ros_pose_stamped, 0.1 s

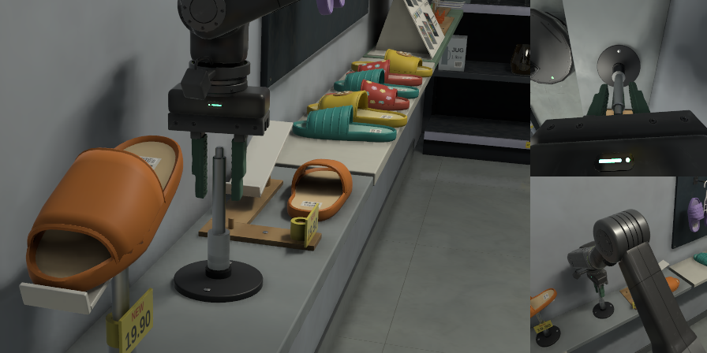R 518 -365 124, 0 0 -100, 83 -57 0, 32. Camera 900 554 464, -41 -86 -31, -90 43 2
pose: {position: {x: 0.5176, y: -0.3650, z: 0.1239}, orientation: {x: -0.885, y: -0.466, z: 0.002, w: 0.001}}
gripper: {position: 0.0321}

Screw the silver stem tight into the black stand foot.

pose: {position: {x: 0.5173, y: -0.3640, z: 0.1239}, orientation: {x: -0.763, y: -0.647, z: 0.002, w: 0.001}}
gripper: {position: 0.0001}
